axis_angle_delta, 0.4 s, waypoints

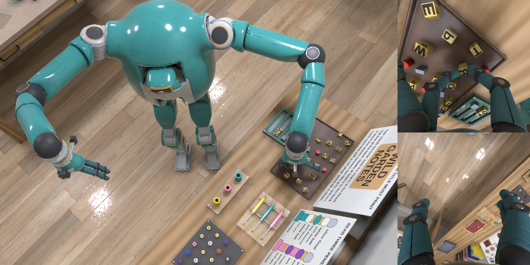R 529 -228 339, 0 0 -100, 0 100 0, 126, tips 0 -75 146, 12 74 147, -12 74 147. L 414 485 38, -2 5 -100, -14 -99 -5, 57, tips 0 16 146, 12 -103 128, -12 -13 148. Base. Camera 910 274 1361, -45 -11 -89, 0 99 -12

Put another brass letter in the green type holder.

right position: 0.0 0.0 0.0
left position: -1.3 -0.1 2.4; rotation: -0.05 -0.05 1.00 7.9; gripper: 4.2; thumb: 0.0 -0.4 -0.1; index: 0.0 0.0 0.1; middle: 0.0 0.7 -0.3
base: 0.0 0.0 0.0
